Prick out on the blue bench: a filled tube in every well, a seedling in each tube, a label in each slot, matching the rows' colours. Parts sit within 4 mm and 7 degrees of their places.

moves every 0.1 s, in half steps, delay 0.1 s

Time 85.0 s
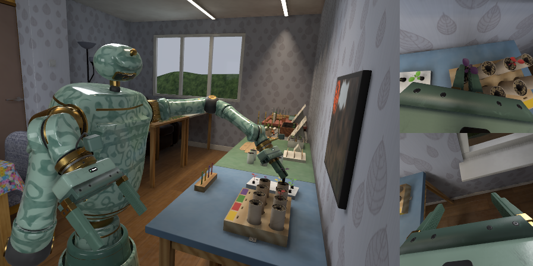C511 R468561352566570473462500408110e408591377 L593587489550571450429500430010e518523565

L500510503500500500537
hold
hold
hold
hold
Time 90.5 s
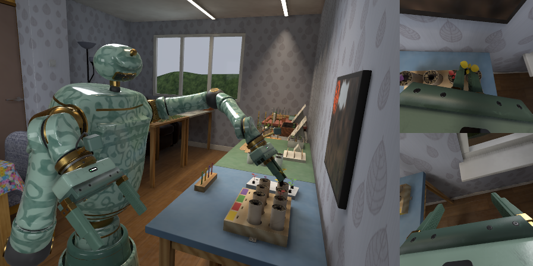C511 R468561352566570472462500408110e408591376 L574575444558571460443500418010e521514531

L483564456500498500500
L492552482500498500500
L496526496
L497504500
hold
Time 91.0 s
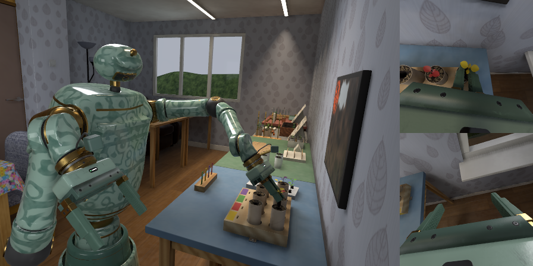C511 R469561352566570473462500408110e408591376 L572586438559571461444500417010e521521524

hold
L500516500
L500532500e500514494
L500526500
L500510500500500500538
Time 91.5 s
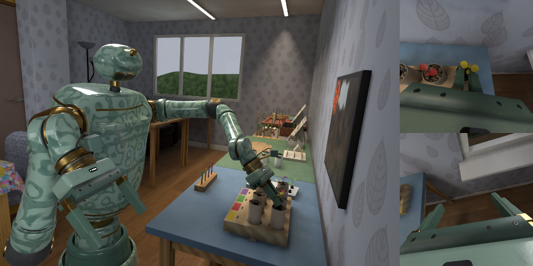C511 R469561352566570473462500408110e408591376 L572590438559571461444500417010e521523523

hold
hold
hold
hold
hold
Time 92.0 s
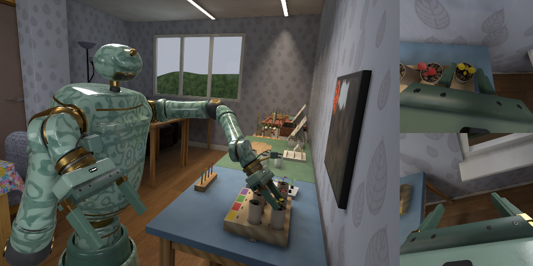C511 R469561352566570473462500408110e408591377 L572591438558571461444500417048e521524523

L484478512
L468460527
L459454549500496500500
L459462571500492500500
L474484589500490500500e498470575
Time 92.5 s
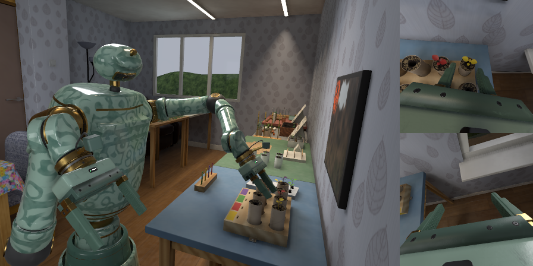C511 R468561352566570473462500408110e409591377 L564582447560571462446500416048e521516534

L489506603500488500500
L498518605501488501500
L501522608501488501478
L502524609500488500500
L501526608500488500500
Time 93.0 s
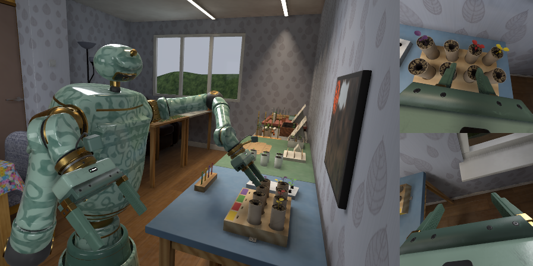C511 R469561352566570473462500408110e408591376 L563586475563571469456500410026e519517557

L502524606500488500500e474530589
L501524605500488500500e468534587
L501524605500488500500e463532584
L502524606500488500500e454538585
L504524605501488501500e448536583
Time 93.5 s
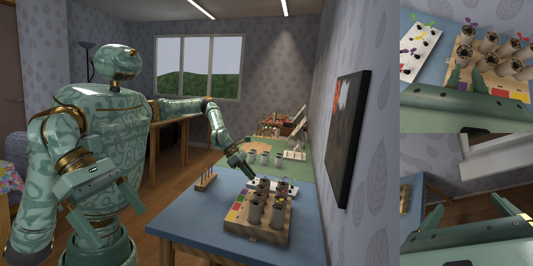C511 R468561352566570473462500408110e408591376 L564593501566570475465500406026e513524577

L501522605500488500500e446526570
L501524605500488500500e443520564
L501522605500490500500
L502524603500490500500
L505526597501488499500
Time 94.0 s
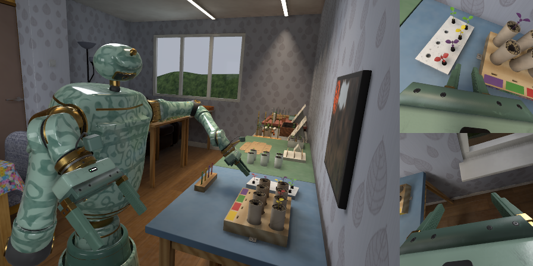C511 R468561352566570473462500408110e409591377 L564599530568571482474500403026e497531597

L518532570501490499500
L530540535500494500500
L537542509
L538538496
L522522496
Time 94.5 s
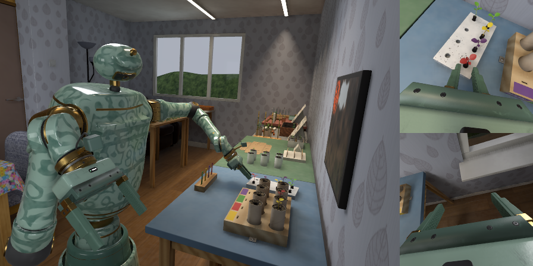C511 R469561352566570473462500408110e408591377 L571609542570570486480500402026e493534600

L507506498
hold
hold
L510508495
L517514493500500500484
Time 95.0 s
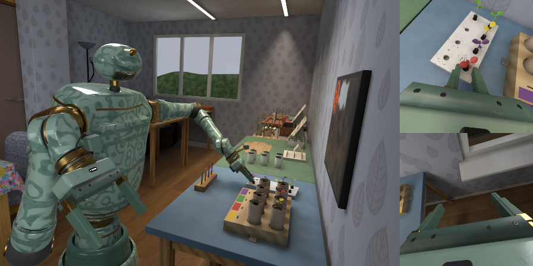C511 R469561352566570472462500408110e408591377 L573611542570570486480500402026e496535597

L514510496
hold
hold
L499498501
L499476501
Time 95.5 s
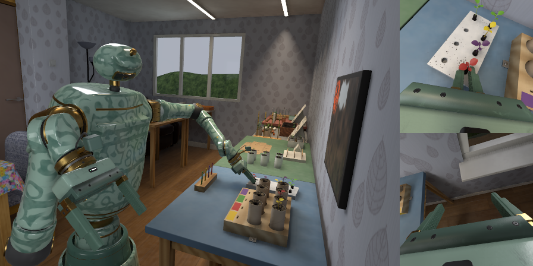C511 R468561352566570472462500408110e409591377 L576613541570570486480500402011e499536595

L500446497
L497420482
L492406464
L488412438
L487428419
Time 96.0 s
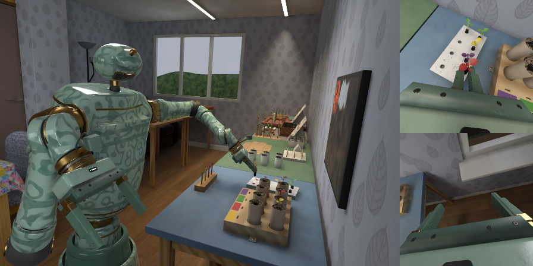C511 R468561352566570472462500408110e409591377 L575595535570570486480500402011e496532598

L485444402e551468449
L482458393500498500500
L481470392
L479478391
L479484391
